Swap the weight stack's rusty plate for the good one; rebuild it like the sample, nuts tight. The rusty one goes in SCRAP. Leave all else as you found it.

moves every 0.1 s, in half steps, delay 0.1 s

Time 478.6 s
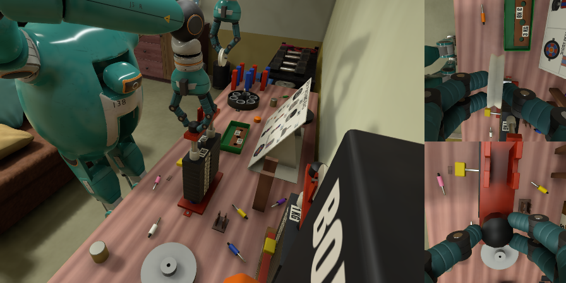C536 R495578373506600506592497461023t500480645i512520646m488520646e429506330 L516554455496600502592504462009t500513645i512487646m488487646e491501523

R503500498504618507500
R503498498504616507500e500474521
R503500496505618509500
R503500496505618509500e502474524
R501498497504616507500
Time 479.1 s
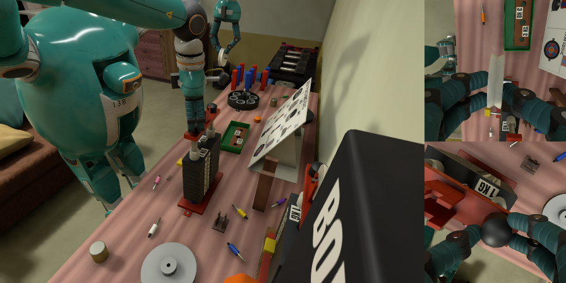C536 R495578373504600505507505400023t500479645i512519646m488519646e429500335 L516554455496600502592504462009t500513645i512487646m488487646e491501523

R501498497504616507500
R501498497504610507500
R501498497503568505500e501484518
R501498497501524502500
hold
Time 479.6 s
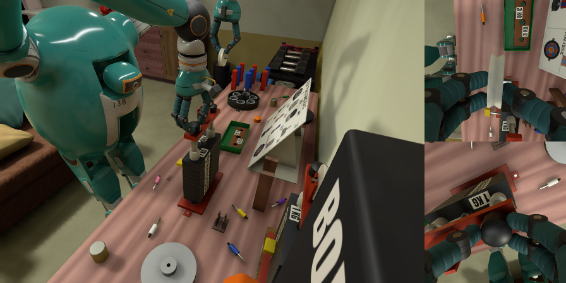C536 R495578373502600506430506429023t500479645i512519646m488519646e430494341 L515554455496600502592504462009t500513645i512487646m488487646e491501523

hold
Rt500512496i500493498m500492498
R501496497499492498500t500504499i500497500m500497500
R499488498498450497500t500499500i500501500m500501500
R499480498496406493500t500498500i500502500m500502500
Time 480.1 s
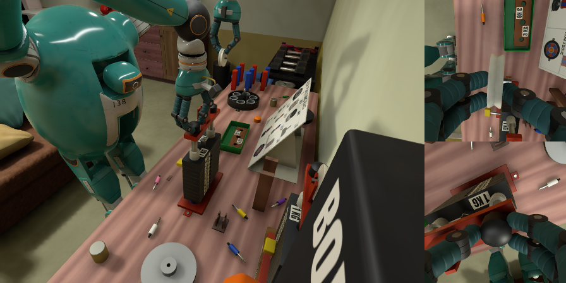C536 R495577373502600505434506425025t500478646i512519646m488520646e430494342 L516554455496600502592504462009t500513645i512487646m488487646e491501523

R500474500496386493500t500498499i500503499m500503499e493514479
R498478501496384493500i500503500m500502500e494514481
R498490501496384493500i500503500m500502500e497520479
R500496500495382491500t500499500m500502500e496524477
R499500498496384493500m500502500
